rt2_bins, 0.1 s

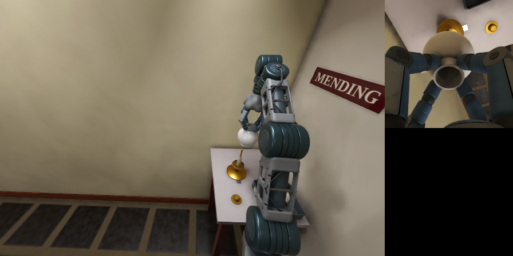R 590 -69 334, 1 0 -100, -44 90 0, 37, tips 0 -28 156, 28 0 156, 0 28 157, -28 0 156. Base. Camera 29 169 691, 83 5 -56, 6 -100 0

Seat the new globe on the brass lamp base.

0 128 130 127 128 128 128 220 128 128 128 128 128 128 128 128 128 128 128 128 128 128 128
